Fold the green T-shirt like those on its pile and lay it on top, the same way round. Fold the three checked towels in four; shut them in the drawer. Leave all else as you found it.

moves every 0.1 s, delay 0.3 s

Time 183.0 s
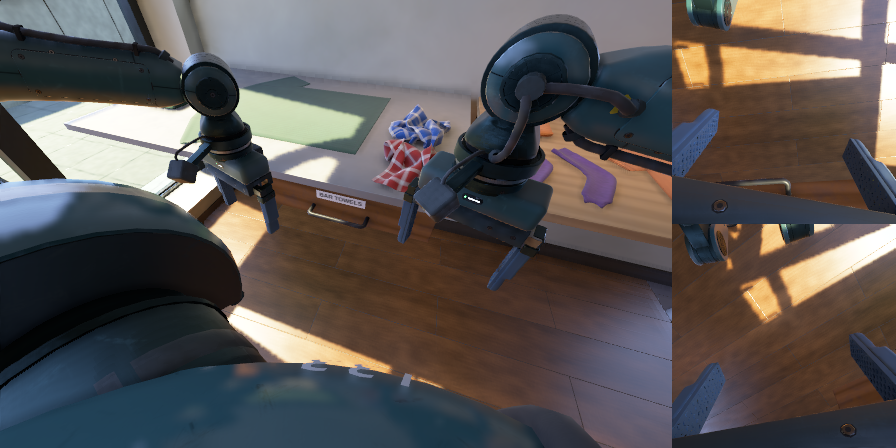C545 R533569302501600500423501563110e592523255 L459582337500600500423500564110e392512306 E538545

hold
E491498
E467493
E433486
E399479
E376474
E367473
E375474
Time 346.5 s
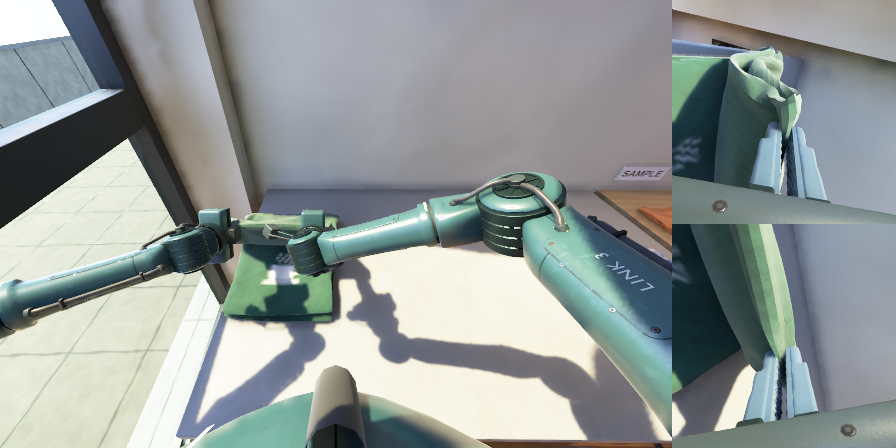C542 R486609370502549587501413549006e552549310 L437609371502549587501413549007e378568276 E500541

R500516484500500501500 L500516483
R499517483501500500500 L500517482501500500500
R500516483 L499516483
R500516482501501500500 L500516483501500500500
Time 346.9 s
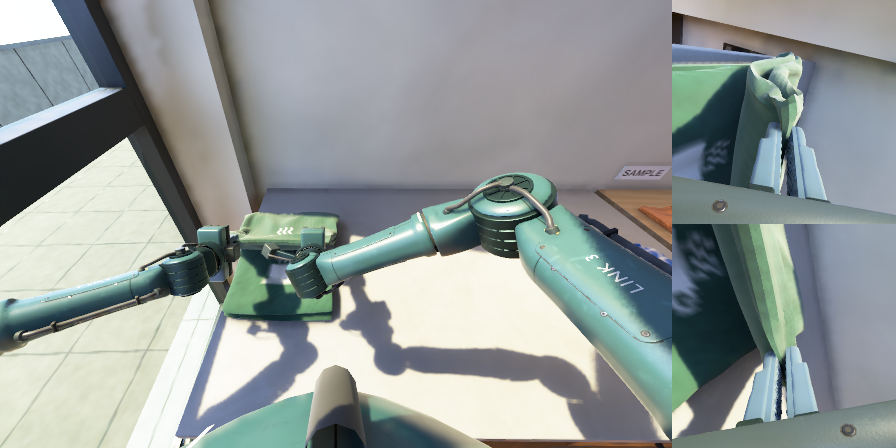C542 R486615364502550587501413550006e551551310 L436615365502550587501413550007e377570273 E500541

R500516482 L500516483501500500500
R500516482501500500500e492507498 L500516483501500500500
R501516483e489504498 L499516483501500500500
R500516483502500500500e488502498 L499516483502500500500
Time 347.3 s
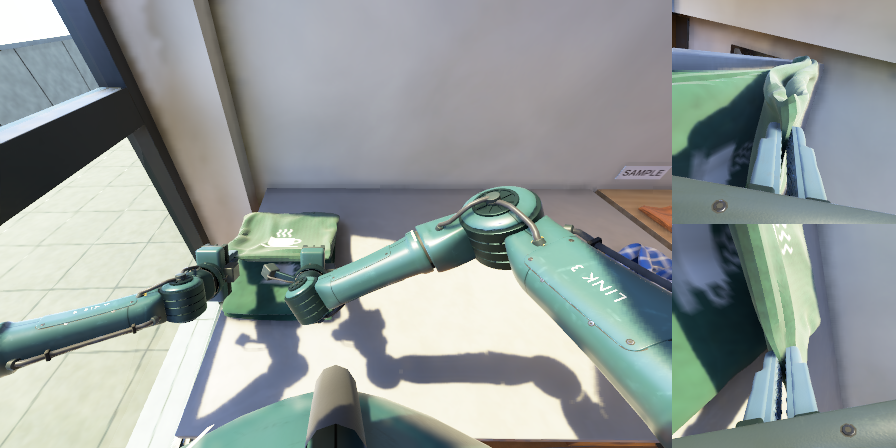C542 R486623355502548588501412548006e549558309 L436623356502548588501412548007e376573268 E500541

R500516483e485504497 L500516483
R500514485502500500500e486504497 L500515484502500500500
R501512487e488504497 L500512487
R500510490501501500500e490505497 L500510490501500501500
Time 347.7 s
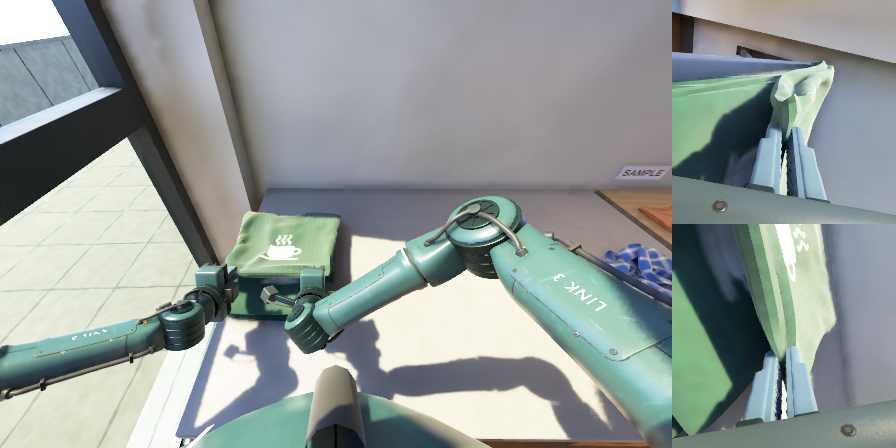C542 R486629349501547589501411547006e546559308 L436629350502547588501411547007e375575265 E500541

R500507493e493503498 L500507493501500501500
R500504496 L500503496
R501501498500500500500
hold
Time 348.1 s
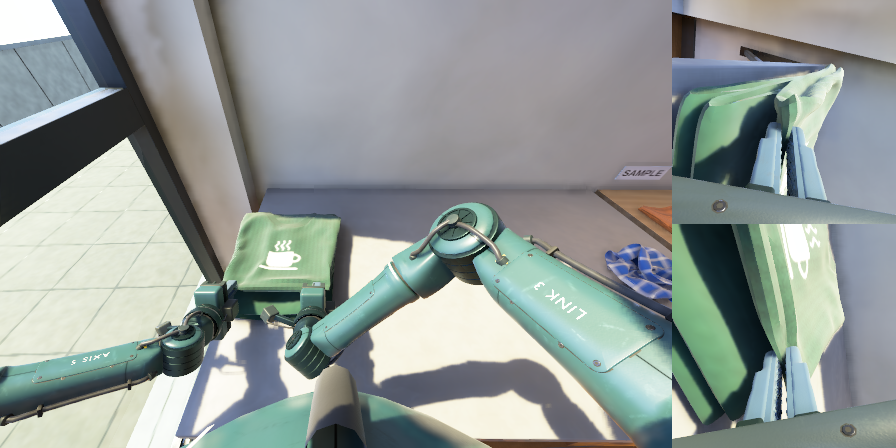C542 R485634344502544590501410544006e541561307 L436634345502545589501411545007e375578262 E500541

hold
hold
R500493504 L500494504499500500500
R500486509498500500500 L500487509498500499500
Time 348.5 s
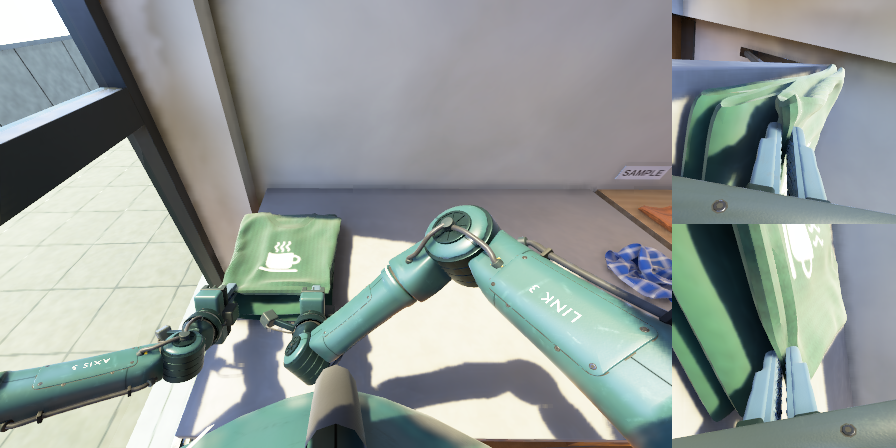C542 R485635343502544590501410544006e540561307 L436635344502544590501410544007e376578261 E500541

R501478515497500500500 L500478515497500499500
R501473519496500499500 L500473519497500500500e497485512
R500471521496500499500 L500470521496500500500
R500470523497500500500 L500470522496500499500
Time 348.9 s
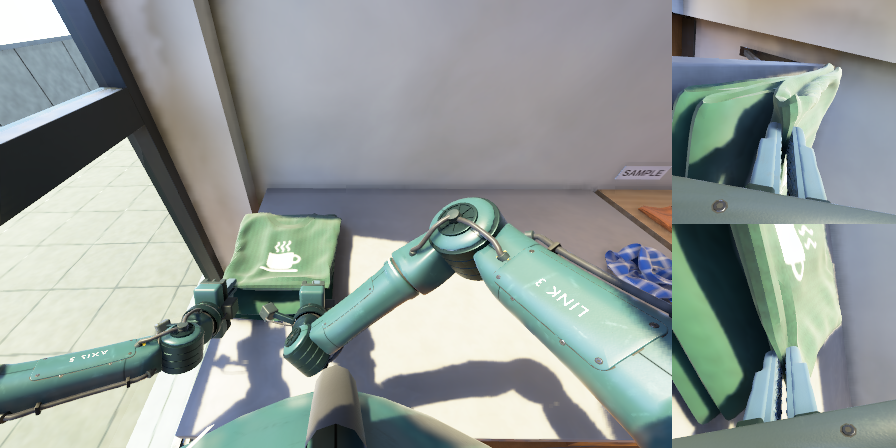C542 R486631345502545589501411545006e541559308 L436631346502546589501411546007e375577262 E500541

R500470523498500500500 L500470523
R500471524 L500471524499500500500
R500471525499500500500 L500471525499500500500
R500471526 L500472525
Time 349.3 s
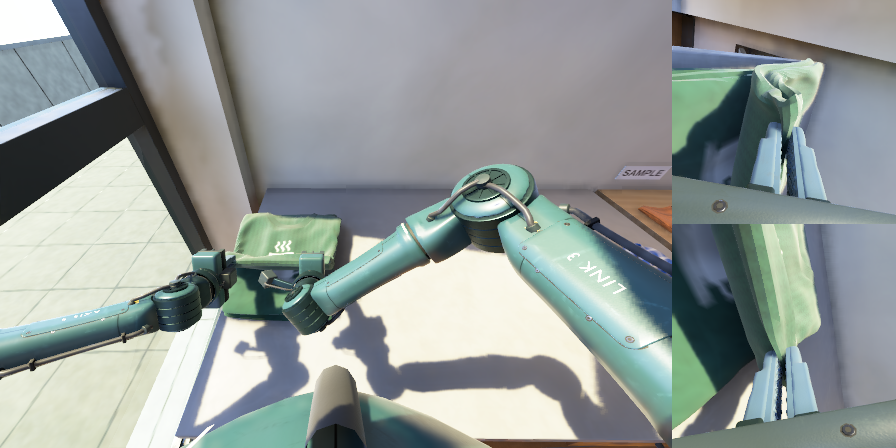C542 R486617355502550587500413550006e546546310 L436618356502550586501414550007e374570268 E500541

R500472525499500500500 L500472525499500500500
R500473525 L499471525
R501472526499500500500 L500472525499500500500
R501472526 L500472525
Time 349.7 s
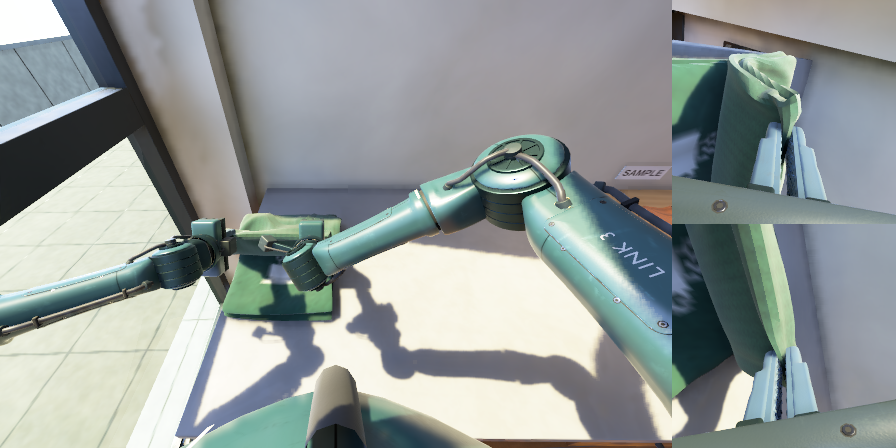C542 R486605366502551586500414551006e549538311 L436606367502551586501414551007e376566274 E500541

R500472525 L500471525499500500500
R500472524 L500471524e507486516
R500471526500499500500 L499471526e508486516
R500471528501498500500 L499471527502499499500e510490516
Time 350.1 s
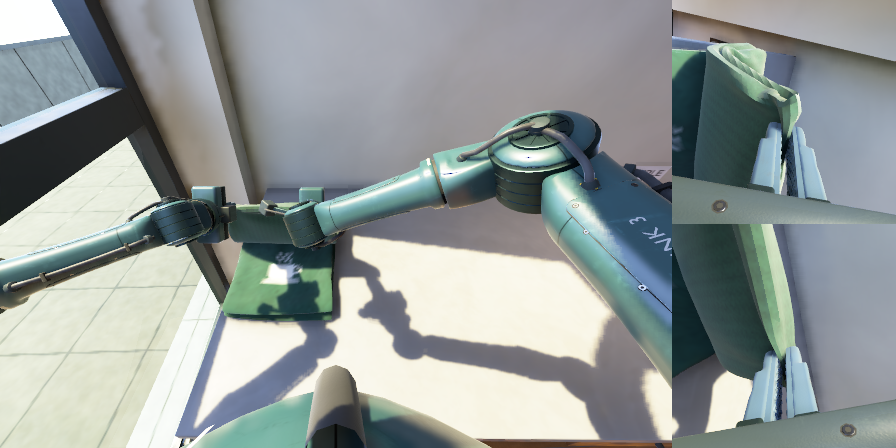C542 R486594376502552585500415552006e551532310 L437594377502553585501415553007e379562281 E500541

R500471530502498500500 L499471529e511491516
R500471530503498500500 L500471530502500500500e513491517
R500471529502498501500 L500470529502500500500e513489516
R501470527502498500500 L500470526503500500500e512489514
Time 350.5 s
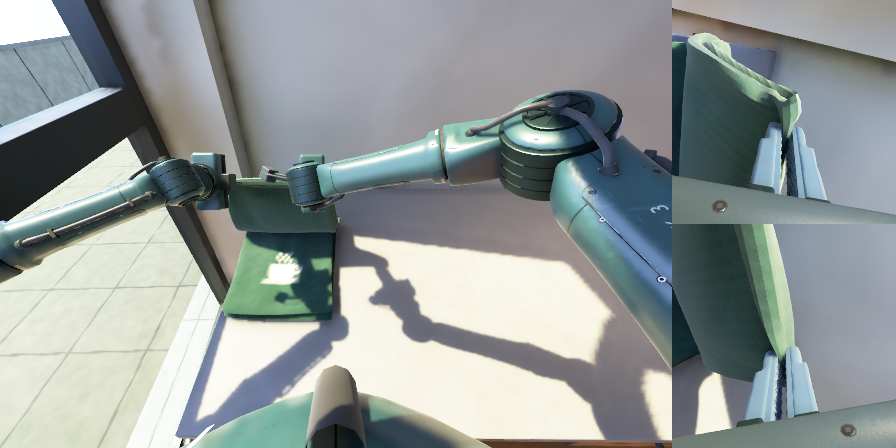C542 R486583386500552586499414552006e551529310 L437583387502552586500414552007e382558286 E500541

R501469522503498500500 L499469521503500500500e510488512
R500468516502498500500 L499468516
R500466509500498500500 L500465509500500500500
R500463503498499500500 L500463502498500500500
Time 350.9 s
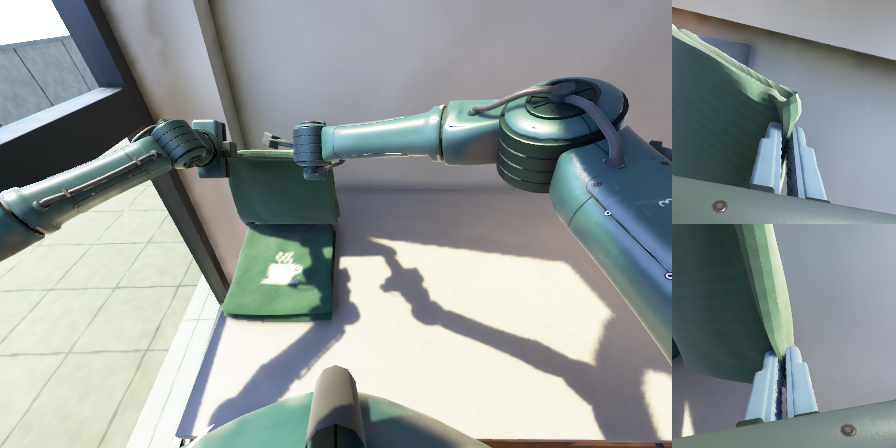C542 R487571398498549587498413549006e549526309 L437571399502549587501413549007e388554293 E500541

R501461498496500500500 L500461497496500500500
R500461494494500500500 L500461494494500500500
R500470491493501499500 L501470491493500500500
R500481488492501499500 L501481487492500500500
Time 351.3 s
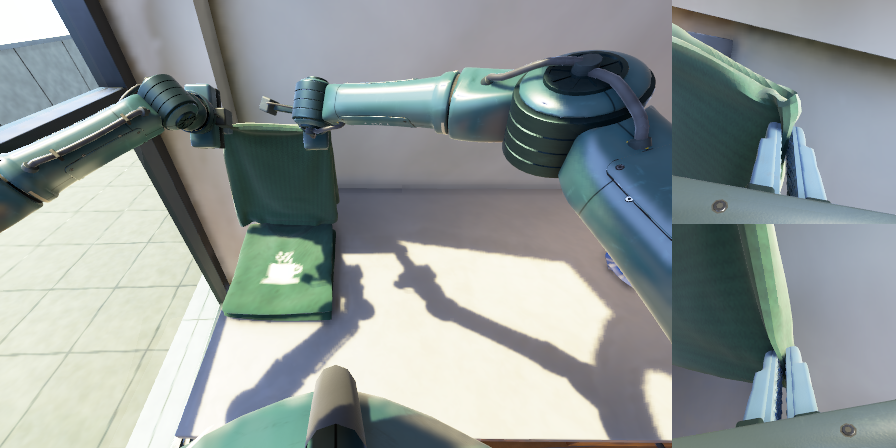C542 R486554401496551586497414551006e548519307 L437554402502551586501414551007e391545297 E500541

R500490482491502499500 L500490481491500500500
R501494474491503500500 L499494474491500499500
R500495465491503500500 L500495465491500500500
R500496459491503500500e510482493 L500496459491500500500e486491487
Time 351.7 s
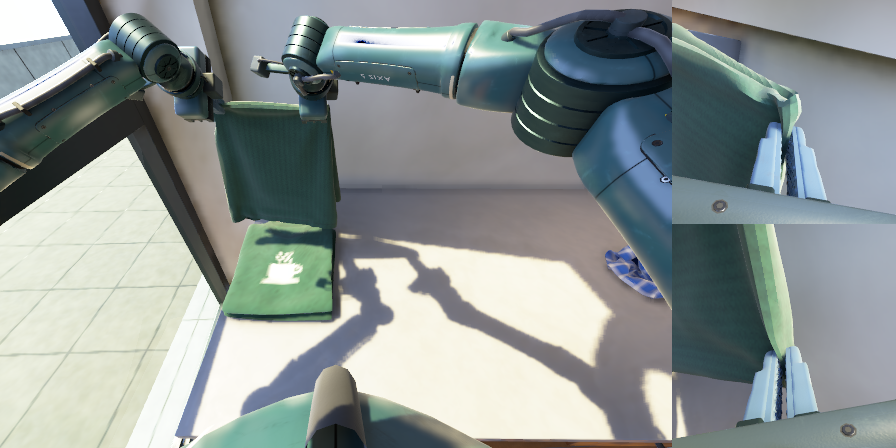C542 R486545397497559581497419559006e548515306 L437545398501559581501419559007e393540298 E500541

R500498458492502499500 L500497458491500500500
R501499460493502499500 L500500460492500500500
R500500467494502500500 L501501468494500500500
R500501476495502500500 L501500477496500500500
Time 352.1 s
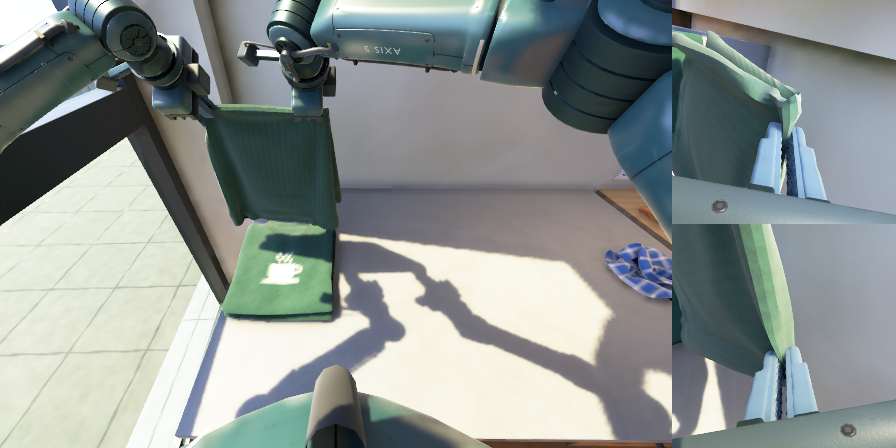C542 R486543380500570572500428570006e552507303 L436543381501570572501428570007e387536293 E500541

R500501488 L500500487
R500501496
L500501500499500499500
hold
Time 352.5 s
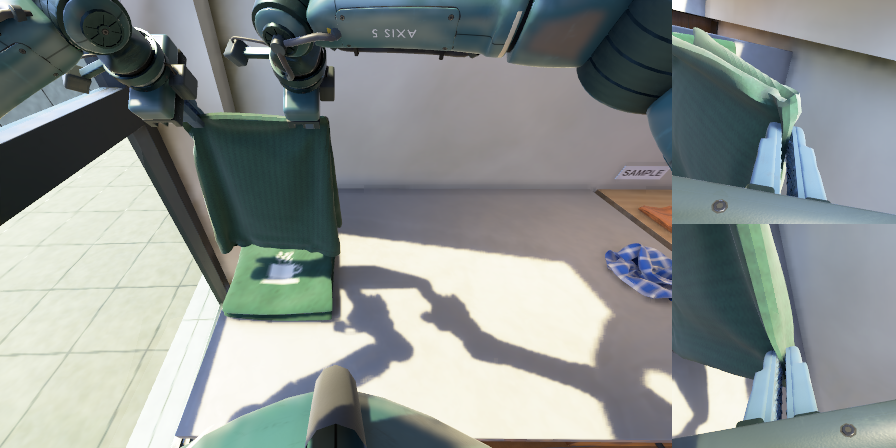C542 R486543369501574567501433574006e554504302 L436543370501574568502432574007e383535290 E500541

hold
hold
hold
hold
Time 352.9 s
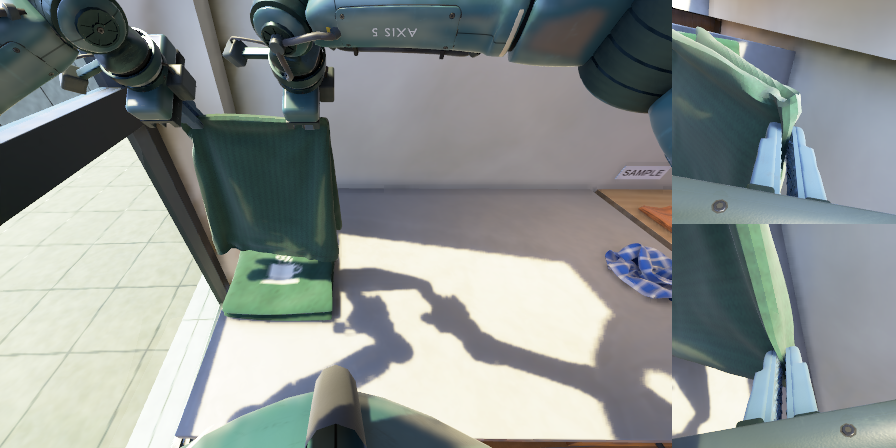C542 R486543369501574567501433574006e554504301 L436544370502574567501433574007e383535290 E500541

hold
B500497500
B500493500
B500489500
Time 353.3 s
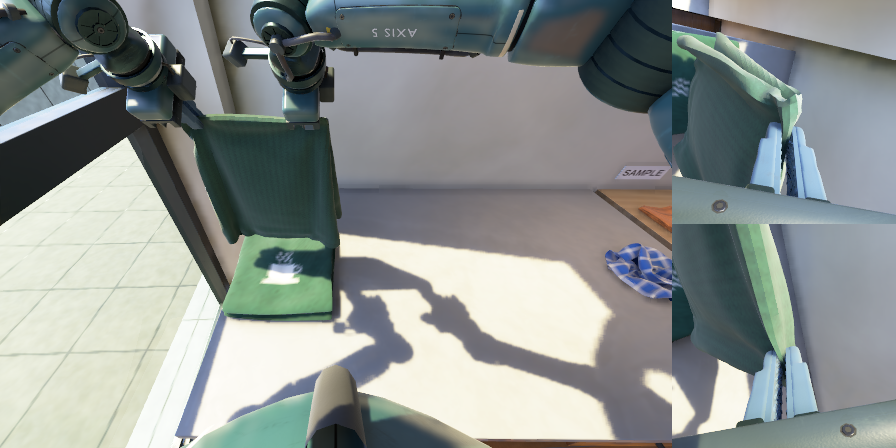C542 R486543369501574567501433574006e554504301 L436544370502574567501433574007e383535290 E500541

B500485500
B500481500
B500477500
B500474499
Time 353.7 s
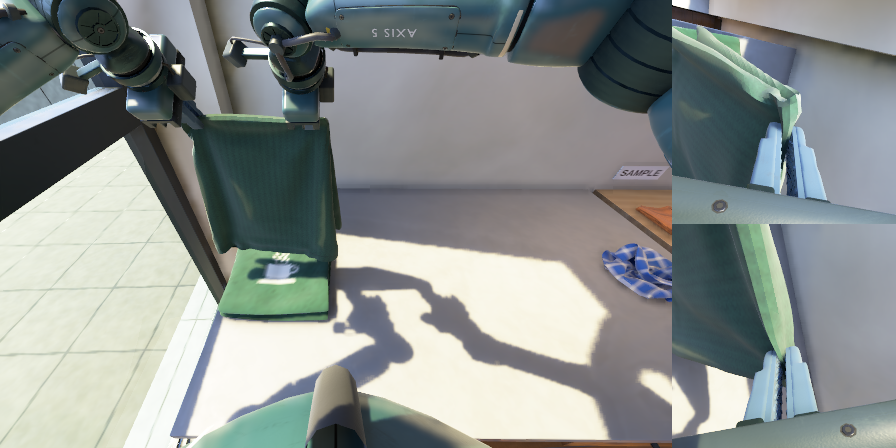C542 R486543369501574567501433574006e554504301 L436544370502574567501433574007e383535290 E500541

B500471499
B500469500
B500467500
B500465499
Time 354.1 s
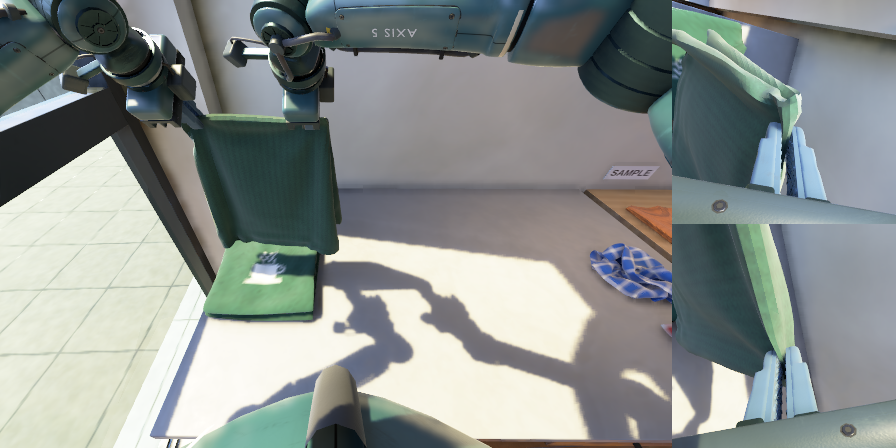C542 R486543369501574567501433574006e554504301 L436544370502574567501433574007e383535290 E500541

B500463499
B500461500
B500460500
B500460500
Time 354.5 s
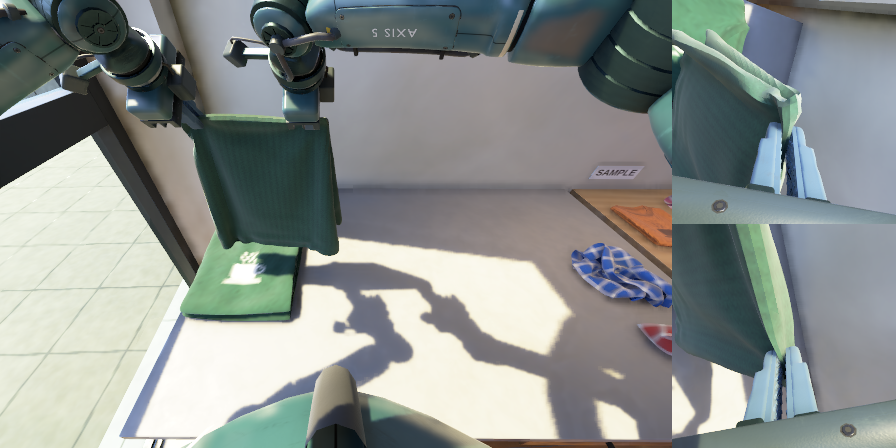C542 R486543369501574567501433574006e554504301 L436544370502574567501433574007e383535290 E500541

B500460499
B500461499
B500462499
B500463500
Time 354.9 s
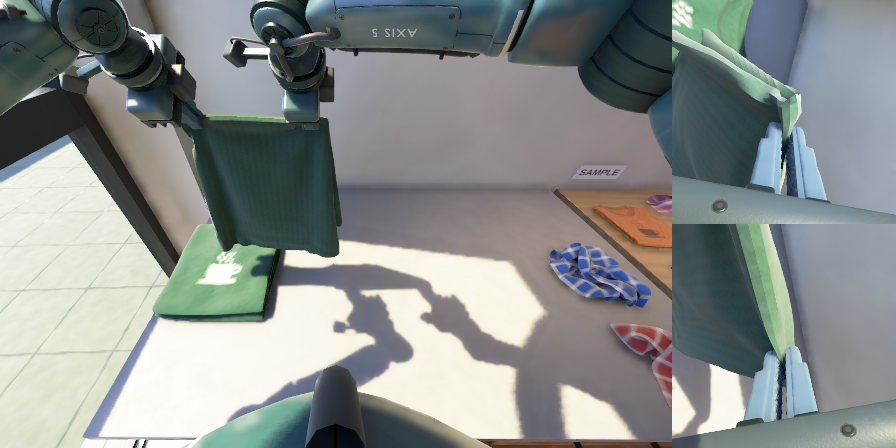C542 R486543369501574567501433574006e552504302 L436544370502574567501433574007e381535290 E500541

B500465500
B500467500
B500470499
B500472499
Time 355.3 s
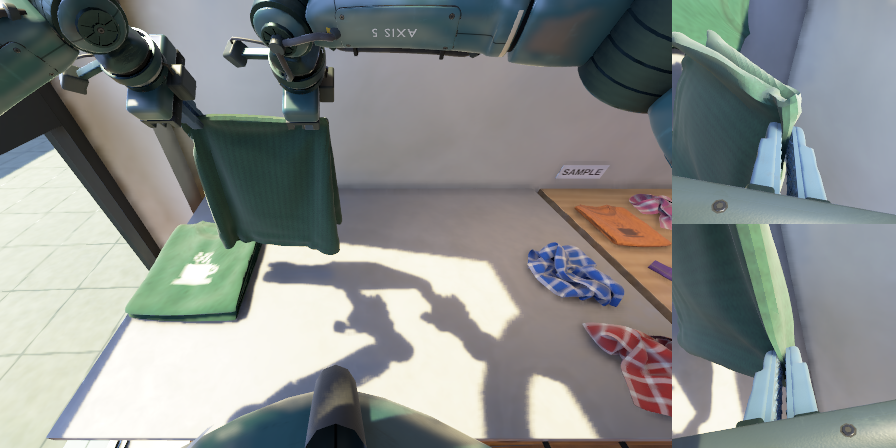C542 R486543369501574567501433574006e554504301 L436544370502574567501433574007e383535290 E500541

B500475500
B500479500
B500483500
B500487500
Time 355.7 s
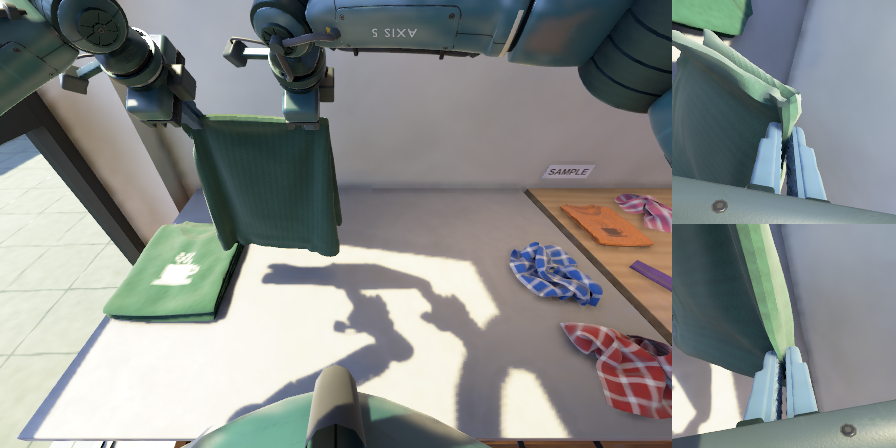C542 R486543369501574567501433574006e553504301 L436544370502574567501433574007e382535290 E500541

B500490500
B500494500
hold
hold
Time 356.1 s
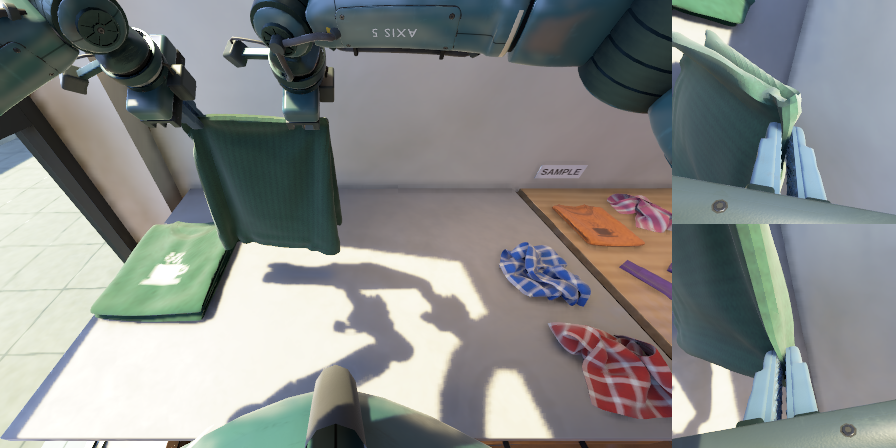C542 R486543369501574567501433574006e554504301 L436544370502574567501433574007e383535290 E500541

hold
hold
hold
hold
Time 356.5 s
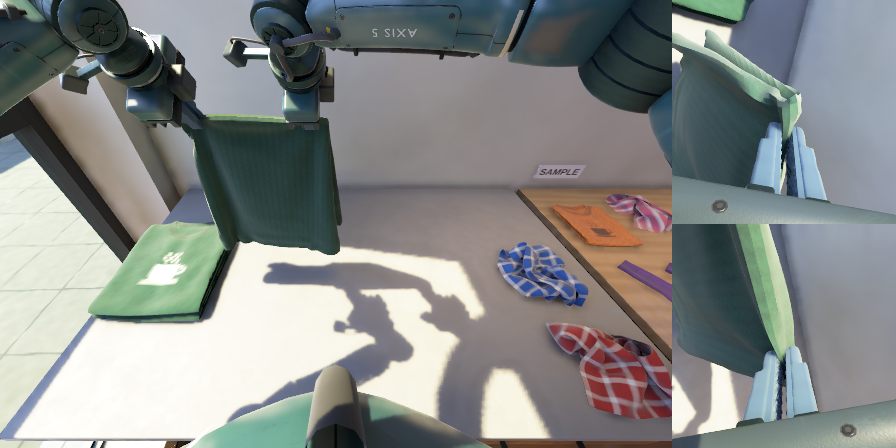C542 R486543369501574567501433574006e555504301 L436544370502574567501433574007e384535290 E500541

hold
hold
hold
hold
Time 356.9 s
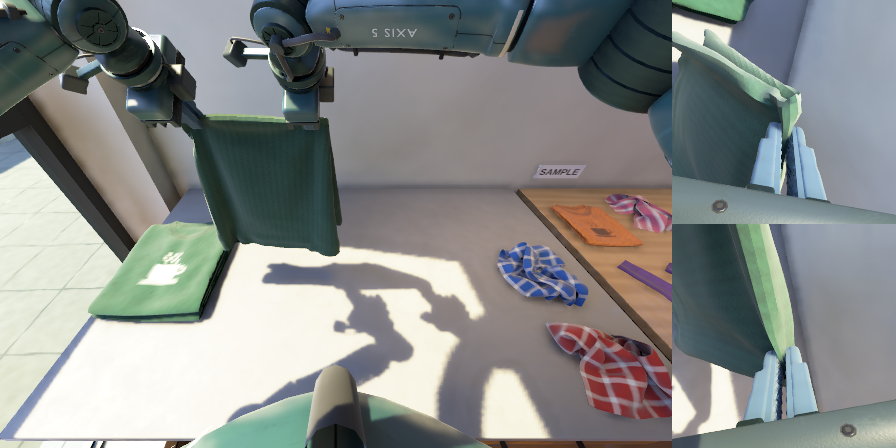C542 R486543369501574567501433574006e554504301 L436544370502574567501433574007e383535290 E500541

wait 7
R499500493498502502500 L499500497498502502500
R497500486496504504500 L498500494496504504500
R495500477495506506500 L496500490494506506500
R494500471493507508500 L495500488493507508500
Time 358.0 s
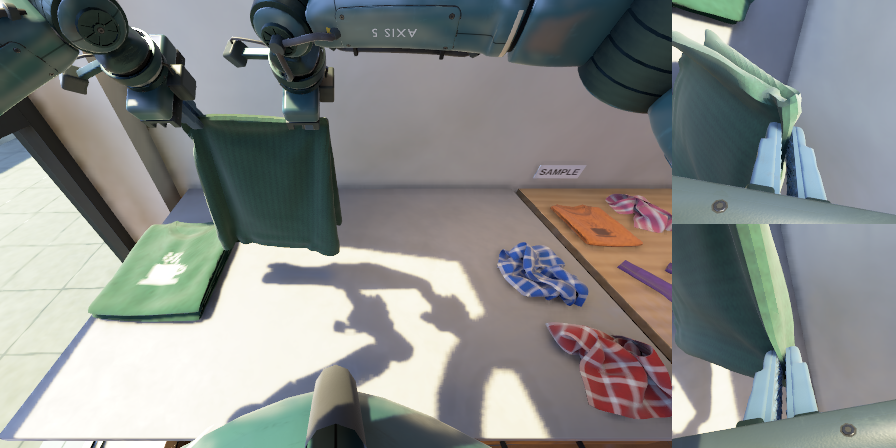C542 R486543369501574567502433574006e554504301 L436544370502574567501433574007e383535290 E500541

R493500470492508509500 L495500487493508509500
R493500470491508510500 L495500487492508510500
R492501470491508510500 L495501488492508510500
R491501471492508509500 L495500489492509509500
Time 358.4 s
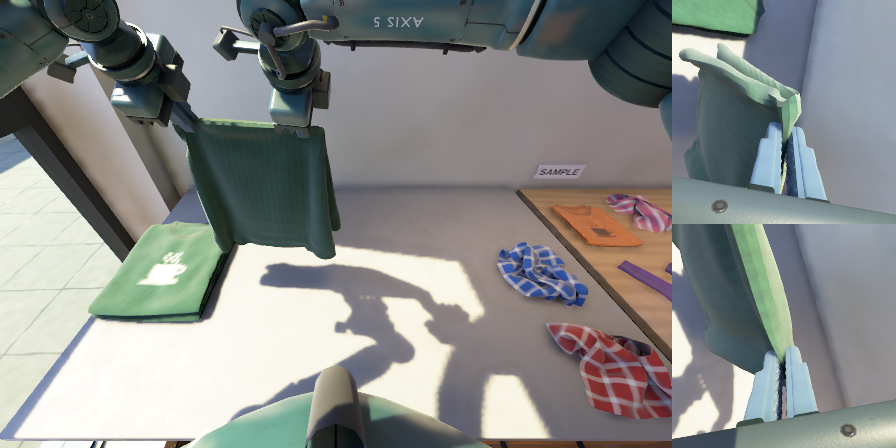C542 R483544359499579561515440579006e555503301 L434544366500580560514440579007e383534289 E500541

R491501473492508509500 L496501489492509509500
R490500473492508509500 L496501489492508510500
R490500475491508509500 L497501491492508510500
R490501476492508509500 L497500492492508509500
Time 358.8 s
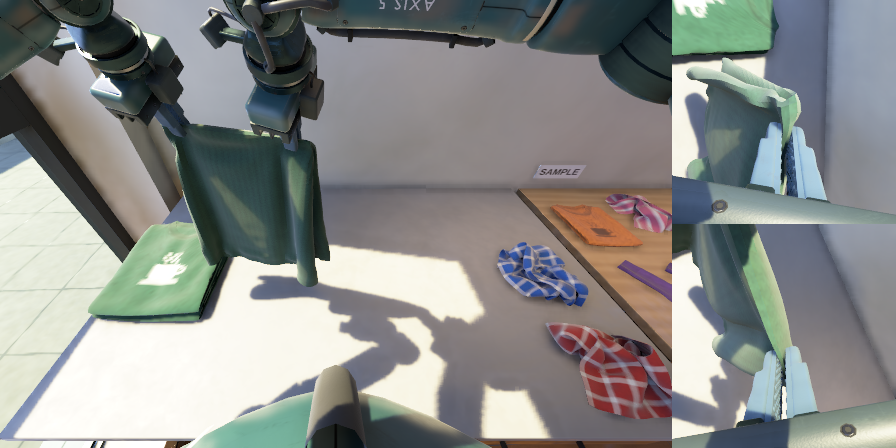C542 R480544347494585552532453582006e556502300 L432544361495586551532453582007e384532289 E500541

R489501477492509510500 L497500493492508509500e504488501
R488500478493508510500 L497500493493508510500e503484499
R488500478493508510500 L498501494493509511500e504482499
R488501479493508510500 L498501494493509510500e504484499
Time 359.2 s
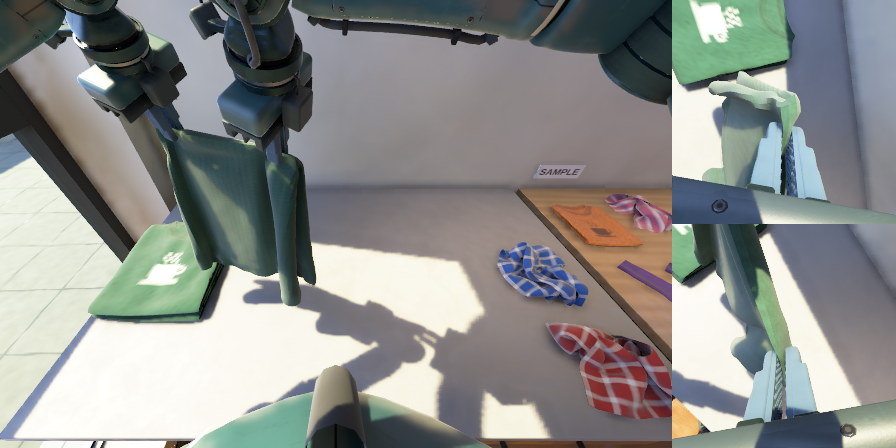C542 R475544335487590542549469582006e557502300 L430544357487590541549469582007e386528291 E500541

R487502480493508511500 L497502494493508510500e504485499
R485502480493508511500 L497502495493508510500e505487500
R485502480493509510500 L498502495493509510500e505485499
R485502480493508510500 L498502495493509510500e505485498
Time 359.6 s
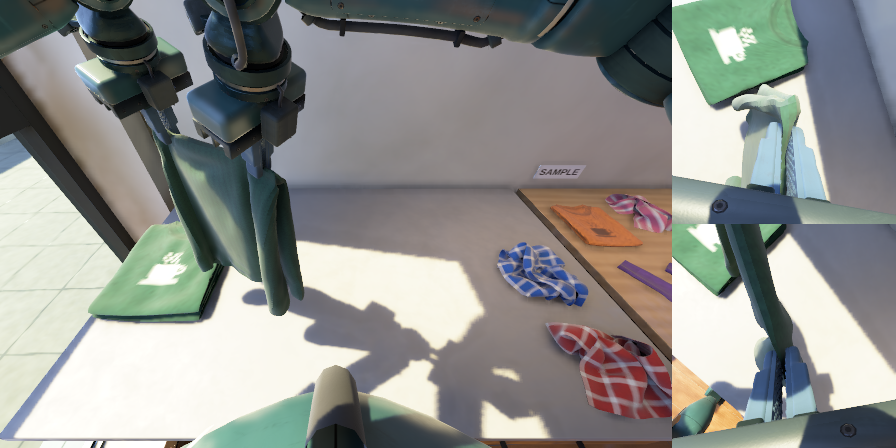C542 R469545327478591535562485577006e557503301 L429545355478591535562486577007e387521290 E500541

R485502481493508511500 L498502496494508510500e506485499
R485503482493508510500 L498503496494508510500e507486499
R485503483493508510500 L498503496493509510500e507485499
R484503483493508510500 L498503496493509510500e508485499
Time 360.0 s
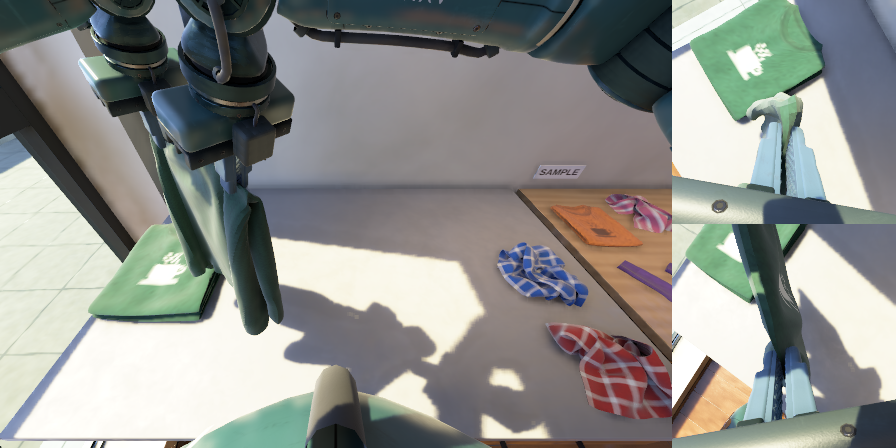C542 R464546320469590530571500571006e556504301 L428546353469591529571501570007e389516290 E500541

R484502484493508511500 L498503497493508510500e508485499
R484503485493508511500 L498504496493508510500e509486499
R484503486493508510500 L498503496493508510500e509486499
R483504486493508510500 L498504496493509510500e510487499
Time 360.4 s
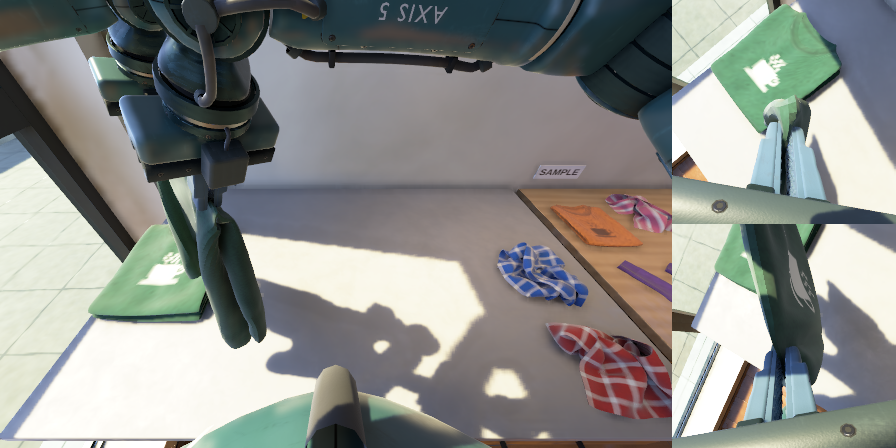C542 R457547313460588526577518561005e555505302 L427547351459588525577518561007e392510289 E500541

R483504487493508510500e495501500 L498504497493509510500e509491501
R484504488493508510500 L498504497494509510500e508495503
R484503489492508510500 L499504497493508510500e509493502
R484505489492508510500 L499504496492507510500e512489502
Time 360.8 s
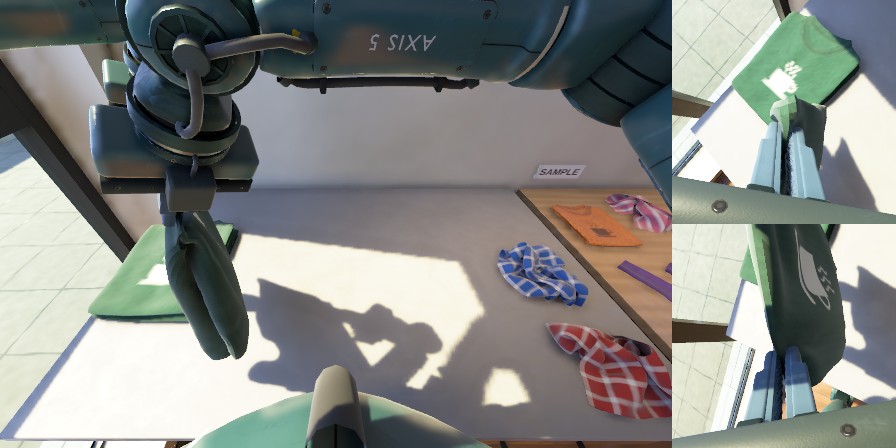C542 R449549306448583522580537547005e553507303 L426549350448583522580538547007e397504289 E500541

R483505489492507510500 L500504496492507510500e512491503
R481505489491506511500 L500505495492507510500
R479506490491506510500 L500507495491507510500
R479507491491506510500 L501508495491506510500
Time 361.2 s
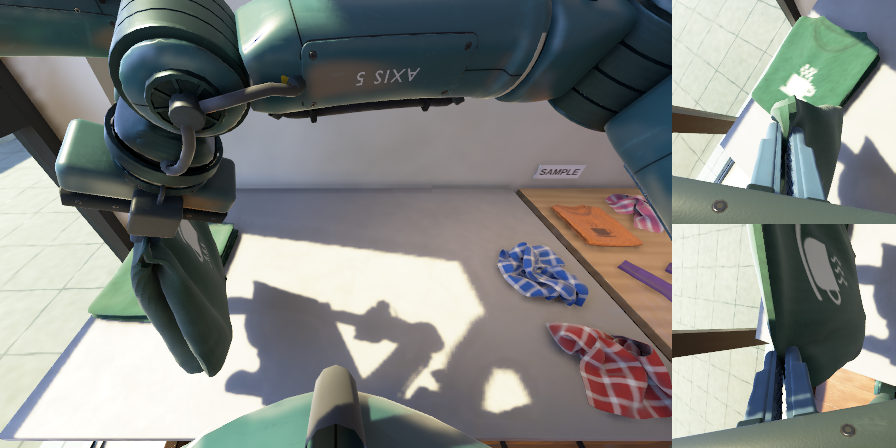C542 R442551302439577520578553533005e550509304 L425551348439577520578553533007e401501290 E500541

R480508491491506510500 L502509495491506510500
R483509492491506510500 L502509496491506509500
R489506495 L501506498494504506500
hold
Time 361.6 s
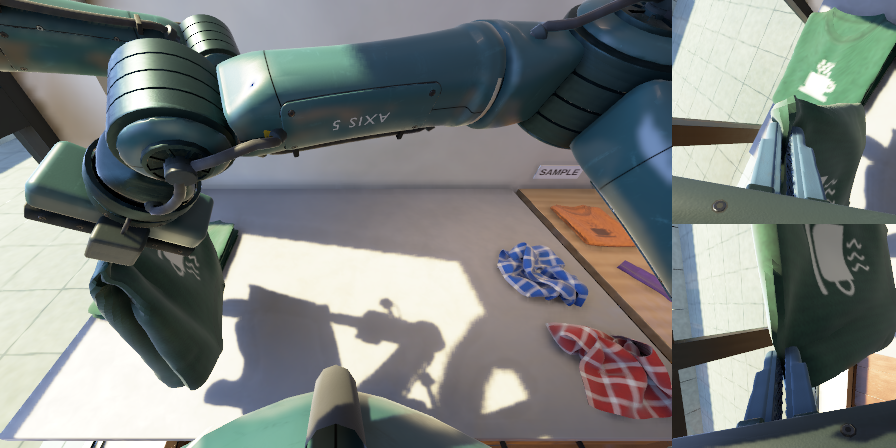C542 R433554298430569516571568518005e546514306 L426554346430569517571568519007e405501293 E500541

hold
hold
hold
hold
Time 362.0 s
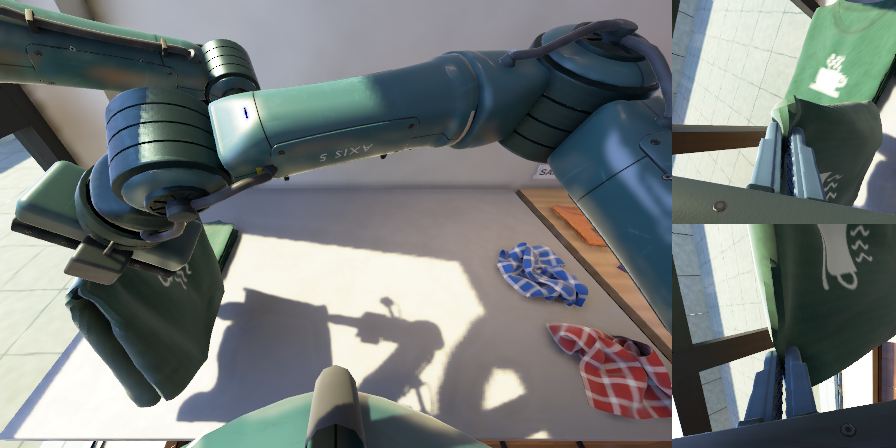C542 R430556297427566516568572513005e544516306 L426556346427566516568572513007e407501294 E500541

R499501500499501501500 L501501500500501501500
R495505498496504505500 L502505498497503504500
R491511496493506508500 L503511497493505508500
R492515497492506509500 L503515498492506509500
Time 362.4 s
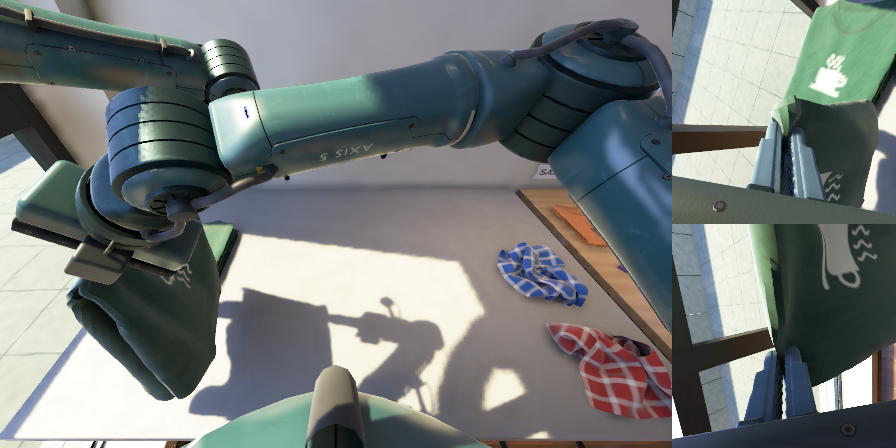C542 R430556297427566516568572513005e544516306 L426556346427566516568572513007e407501294 E500541

R496518498493505508500e500521505 L505518500493505507500
R503525499 L507525500496503504500
R510530499498501501500 L511530500
R519529500499500498500 L519529500500500498500e515512512
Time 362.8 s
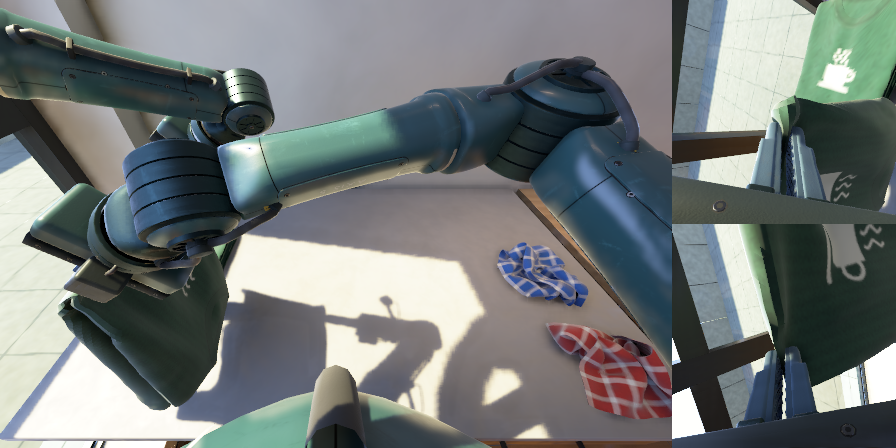C542 R427561296421560516561580501005e543522308 L427561345421560516561579502007e410503297 E500541

R526524500500500496500 L526524500500500496500e518510511
R530520499500500495500e521501502 L530520500500500495500e519510511
R531520499500500495500e523499501 L531520500500500495500
R530522500500500494500 L530521500500500494500
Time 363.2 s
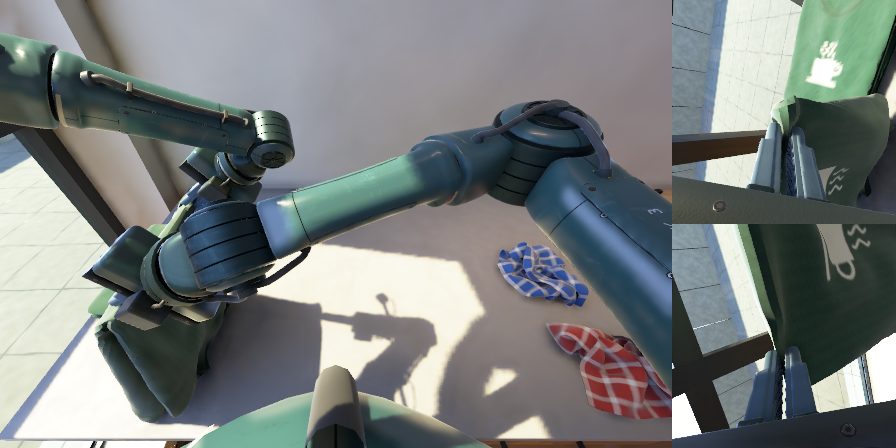C542 R434573295422560516561579499005e549531310 L435573345422560515561579499007e418509303 E500541

R529523500500500493500 L529523500500500494500
R527523499499500493500 L528523500500500493500
R527524499499500494500e516503499 L527523500500500493500
R527525499500500494500 L527524501500501494500
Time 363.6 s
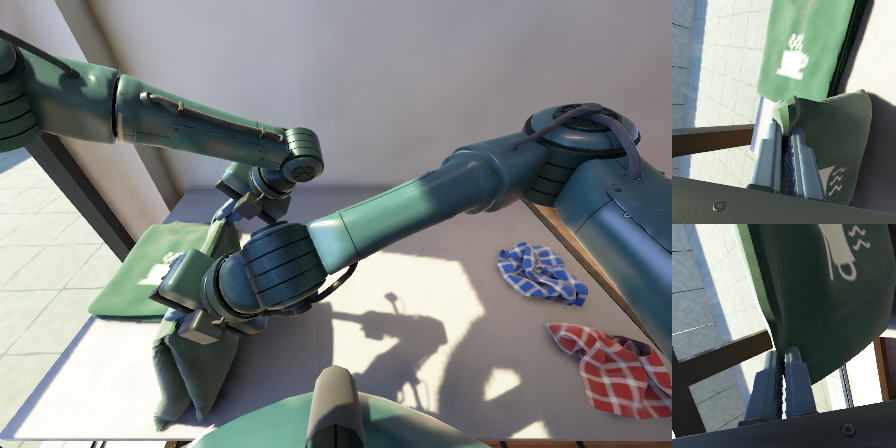C542 R445581295426565516566575499005e556532310 L446581344426566515567575499007e424513306 E500541

R527525500500500493500 L527525500500501494500
R527525500500500493500 L527525500500500494500
R526525499500500493500e515503499 L527524500500500493500
R527525499500500493500e513502498 L527524501500500493500
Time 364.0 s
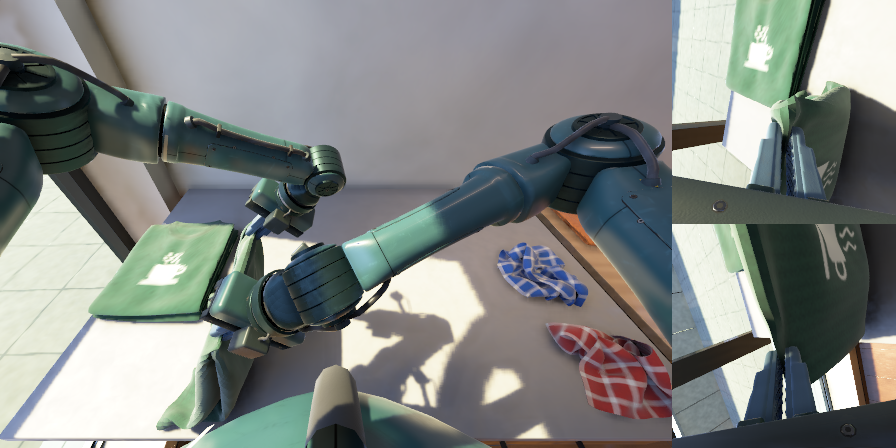C542 R458593295433573515573568498005e564534310 L459593344433573516574568499007e432521310 E500541

R527524499500500493500e514501498 L527524501500500493500
R527525499499500493500e512504497 L528525500500500493500
R527525500500500493500e512503498 L528524500500501493500e515513501
R527524500500500492500 L528524500500501492500
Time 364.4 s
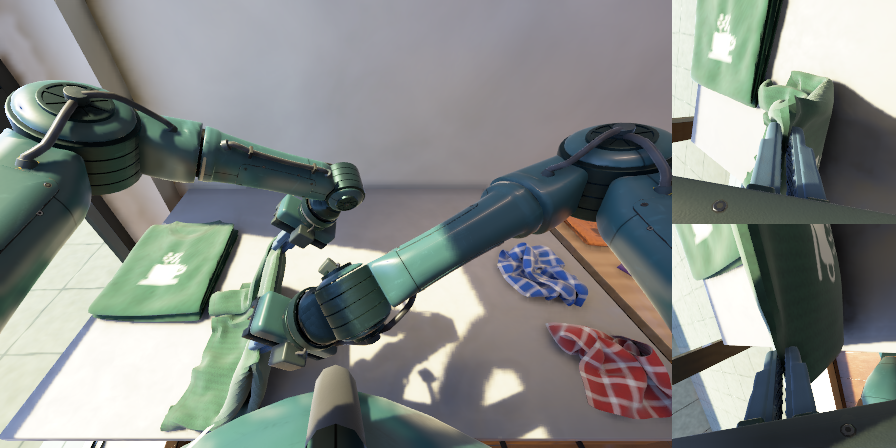C542 R469603295440579515580560498005e570536309 L470603344440579515580560499006e438529312 E500541

R527524499500500492500 L527524501500500492500
R527525499499500492500 L527525500500500492500
R527524500500500493500e510505497 L527524501500500493500
R527524499500500493500e509504498 L527524500500500493500
